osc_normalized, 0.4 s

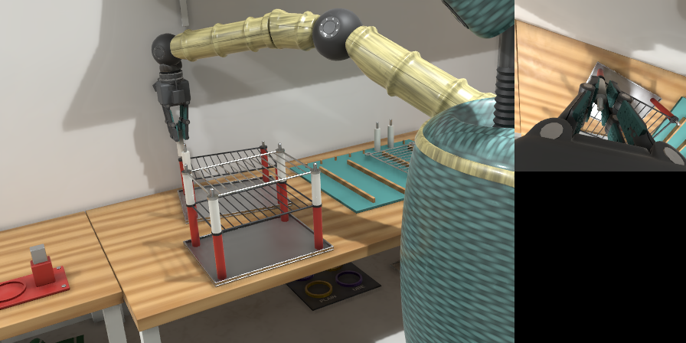R 988 -31 193, 0 0 -100, -30 -95 0, 15. Base. Camera -314 829 651, 70 -61 -36, -68 -73 -8

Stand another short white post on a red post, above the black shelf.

[0.002, 0.001, -0.067, 0.000, 0.000, 0.000, 1.00, 0.000, 0.000, 0.000]
